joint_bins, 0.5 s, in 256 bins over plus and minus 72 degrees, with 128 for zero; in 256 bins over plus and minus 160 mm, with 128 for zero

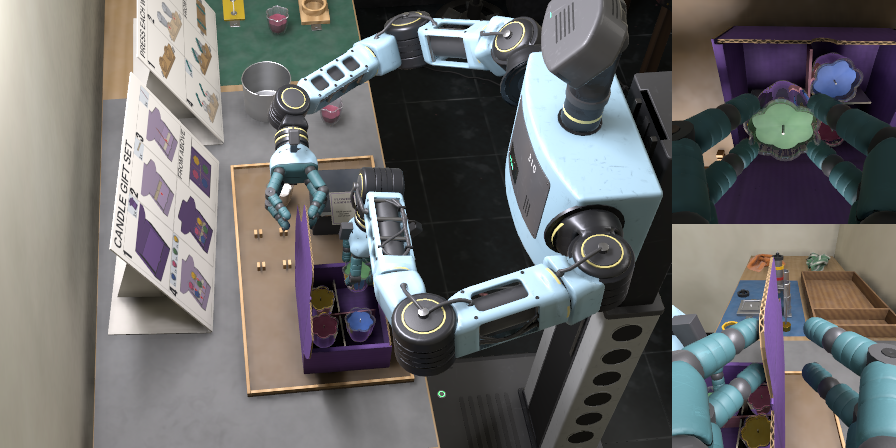R joints 48 47 -54 96 135 -52 13, 490 -34 260, 1 98 -20, 100 -1 2, 26, tips 18 -21 131, 19 21 131, -19 21 131, -19 -21 131. L joints 85 20 -96 111 76 -85 2, 385 -1 143, 12 0 -99, 1 100 0, 31, tips 19 23 131, 19 -24 130, -19 -27 131, -19 25 131. Torso joints 752. Base. Camera 588 1081 1663, -9 -61 -79, -99 11 2

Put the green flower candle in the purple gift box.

128 128 128 128 128 128 128 58 128 128 128 128 128 128 128 128 128 128 128 128 121 127 121 124 119 135 128 37 128 128 128 128 128 128 128 128 128 128 128 128 128 128 128 128
